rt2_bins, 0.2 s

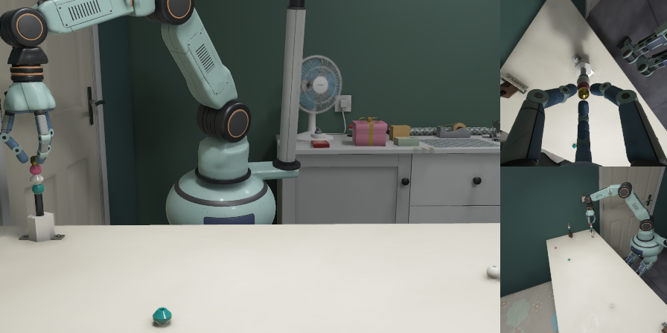R 307 -445 176, -1 0 -100, -9 100 0, 24, tips 0 -20 146, 17 10 147, -18 10 147. Base. Camera 1399 -231 349, -96 20 -19, 21 98 -1

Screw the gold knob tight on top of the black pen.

0 128 128 128 128 128 131 212 128 128 128 128 128 128 128 128 128 128 128 128
